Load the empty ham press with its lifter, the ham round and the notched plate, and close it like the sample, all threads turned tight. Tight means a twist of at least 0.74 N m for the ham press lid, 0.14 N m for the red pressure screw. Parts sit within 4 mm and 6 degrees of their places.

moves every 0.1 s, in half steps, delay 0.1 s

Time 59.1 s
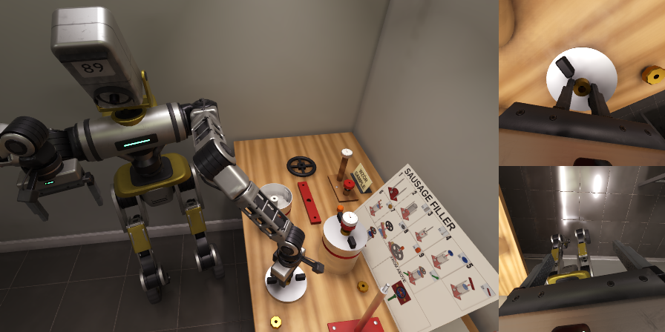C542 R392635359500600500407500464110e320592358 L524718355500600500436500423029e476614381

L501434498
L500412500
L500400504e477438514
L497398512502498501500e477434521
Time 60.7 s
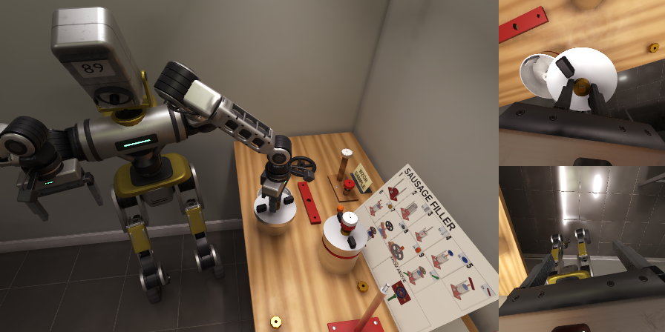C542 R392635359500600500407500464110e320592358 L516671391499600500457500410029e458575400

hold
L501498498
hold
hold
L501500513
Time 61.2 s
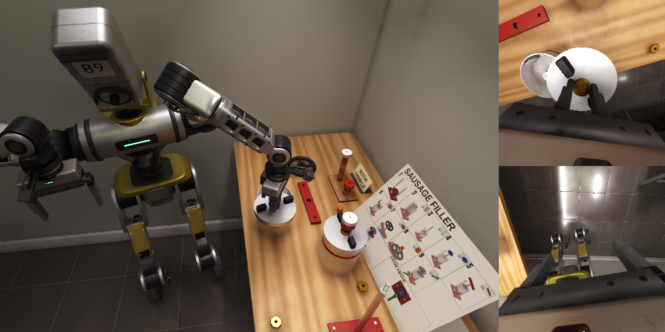C542 R392635359500600500407500464110e320592358 L516671391499600500458500409029e457575400

L503504531
L506508556e519482516
L509510575501500498500e529478525
L509512581e535478527
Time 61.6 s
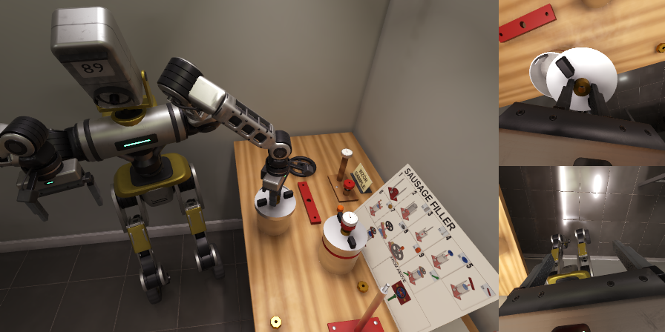C542 R392635359500600500407500464110e320592358 L517673399499600500458500409029e459574402

L507514574e535482525
L505522552
L501528529
L500526511
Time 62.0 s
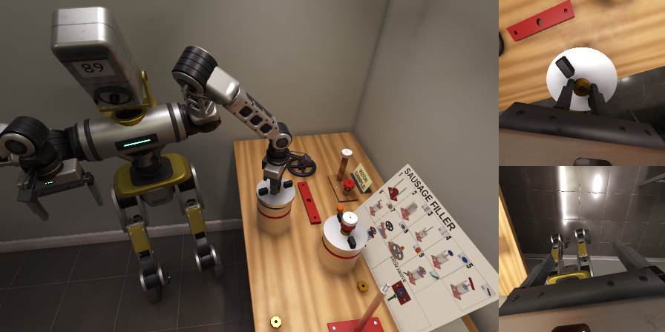C542 R392635359500600500407500464110e320592358 L518677412500600500458500409029e467570407

L499518502
L500514500
L500512500
L500508500
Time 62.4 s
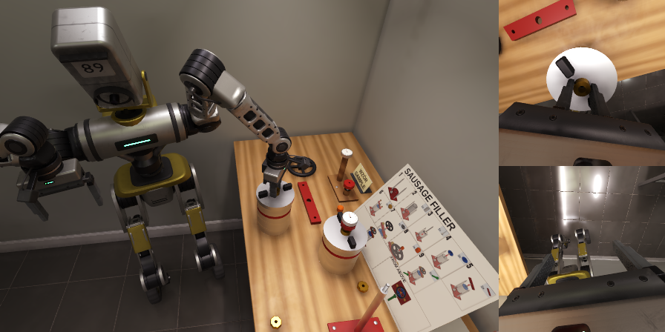C542 R392635359500600500407500464110e320592358 L518681413500600500458500409029e472571406

hold
hold
hold
L500502500
L501506498500506500500
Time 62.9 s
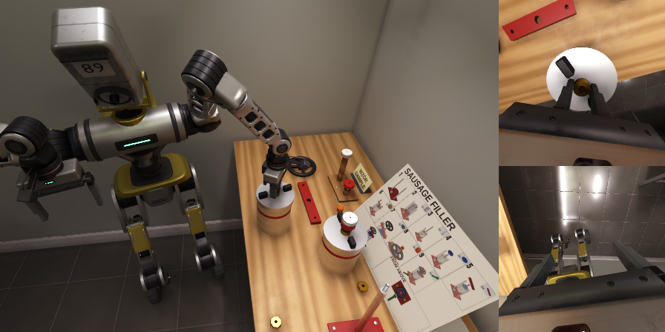C542 R392635359500600500407500464110e320592358 L518682413500600500458500409029e473572406

L500506500500532500500
L500502500500562500500e512492513
L500498500500576500500e506496507
L500498500500578500500e504496506
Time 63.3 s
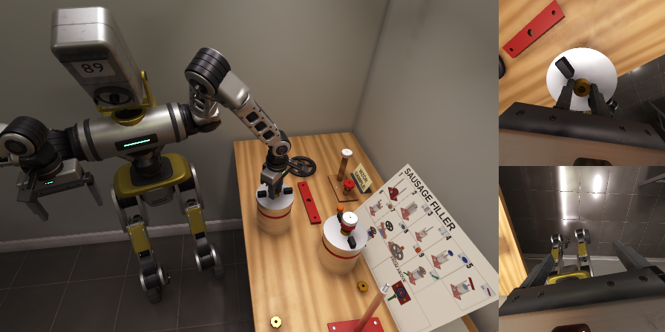C542 R392635359500600500407500464110e320592358 L518683413500600500427500431029e475571407

L500498500500580500500e502498505
L502498501500574500500e500498504
L502498501500548500500e497502497
L502500501500518500540
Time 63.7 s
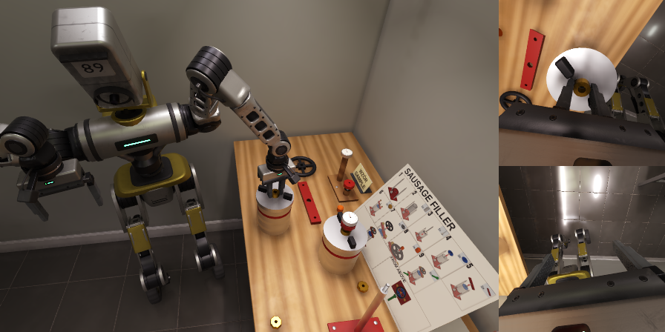C542 R391635359500600500407500464110e320592358 L518683413500600500404500471029e475570408

L502500501500502500540
L500500500500500500534
hold
hold
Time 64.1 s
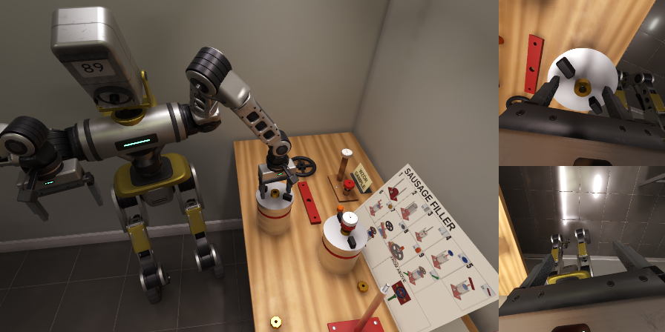C542 R392635359500600500407500464110e320592358 L519683413500600500403500475084e475571407

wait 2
L500504500
L500508500
L500512500
L500512500
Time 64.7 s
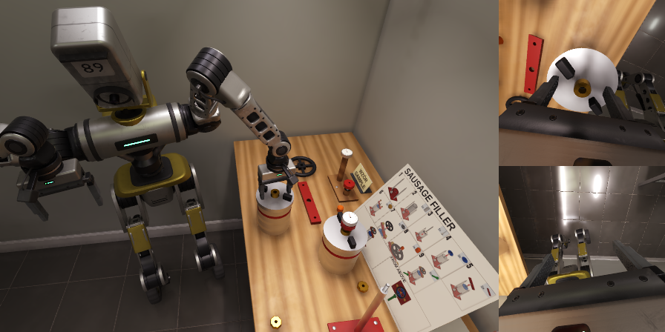C542 R391635359500600500407500464110e320592358 L518684413500600500403500475084e476571407

L500514500
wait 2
L500516500
L500522500
L500526500
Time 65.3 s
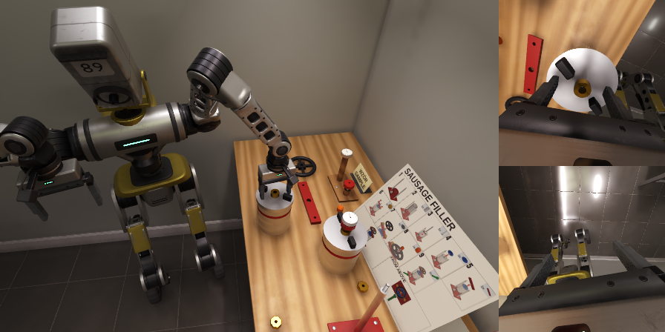C542 R391635359500600500407500464110e320592358 L518684413500600500403500475084e476571407

L500528500
L500530500501508498500
L500530500501522498500
L500532500503534499500
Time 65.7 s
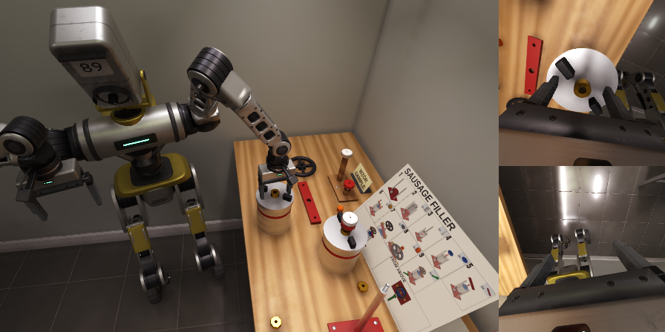C542 R391635359500600500407500464110e320592358 L518684413500600499402500481084e477571408

L500532500503538499500
L500530500501540498500
L500530500501540498500
L499532502501540498500
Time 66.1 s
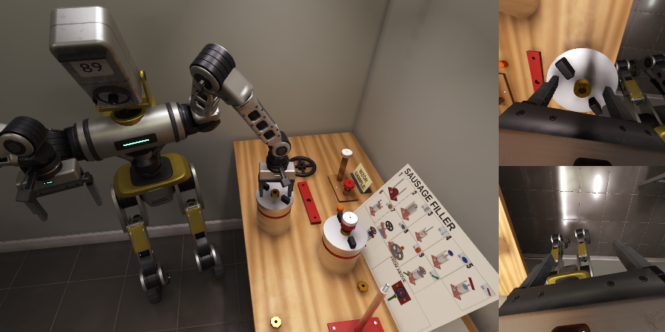C542 R391635359500600500407500464110e320592358 L518684413500600500400500509084e478570410

L499532502501540498500
L499532502501540498500
L499530502501540498500
L499532502501536498500
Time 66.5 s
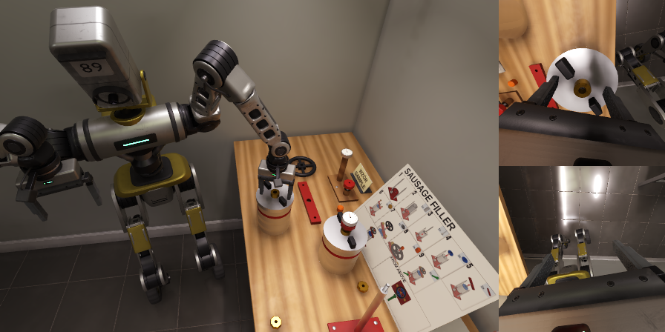C542 R391635359500600500407500464110e320592358 L518684413500600500406500534084e480569412

L499532502501528498500
L499532502501522498500
L499532502500520500500
L499532502500520500500
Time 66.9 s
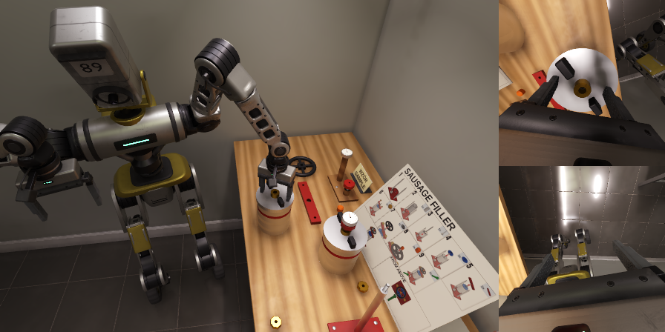C542 R391635359500600500407500464110e320592358 L518684413500600500411500546084e481568413

L499532502501520498500
L504504500500498500500
hold
hold
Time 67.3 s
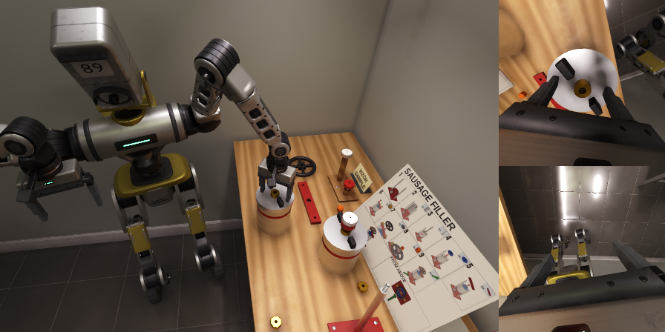C542 R392635359500600500407500464110e320592358 L519684413499600500411500546083e480568413

hold
hold
L499490502
L501472503500502500500e464496488
L504442501500504500500e432498477
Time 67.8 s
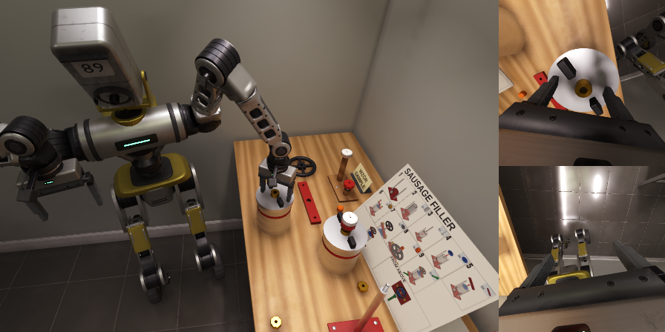C542 R392635359500600500407500464110e320592358 L519683413499600500412500547084e479568413

L512424503500510500500e425502477
L542436514500534500500e476502490
L572464531500558500495e536506497
L589496540500572500500e574518493
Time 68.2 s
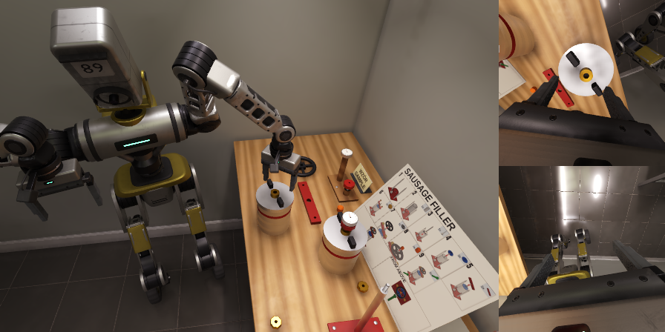C542 R391635359500600500407500464110e320592358 L525669415500600500421500562084e471568410

L593516542500576500500e591526500
L592528539500576500500e598528513
L591534541501576498495e597530522
L591536541501576498500e592536522
